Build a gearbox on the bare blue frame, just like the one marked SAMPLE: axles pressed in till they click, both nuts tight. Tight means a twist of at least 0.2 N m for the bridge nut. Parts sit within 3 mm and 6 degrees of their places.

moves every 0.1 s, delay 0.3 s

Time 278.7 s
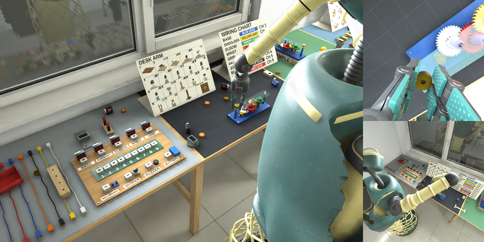C542 R568732544500600500584500445021e644582542

R499500499500553500500
R498500499500553500500e476485490
R498500499500554500500
R499500499500554500500
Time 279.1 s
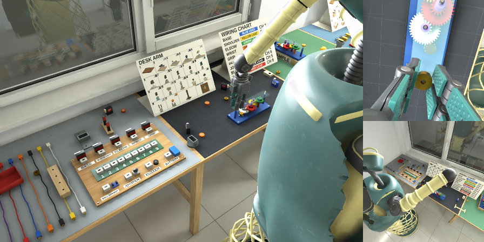C542 R568732544500600500519500402021e635575538

R499500499500553500500e469485485
R499500499500553500500
R499500500500553500500e466487483
R499500500500553499500e467489483
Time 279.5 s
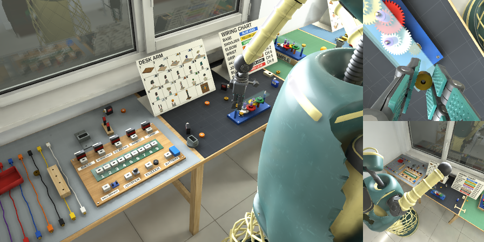C542 R568732544500600500450500413021e623568532

R499500500500553499500
R500500500501553499500
R500500500501553499500e470493483
R500500500501553499500
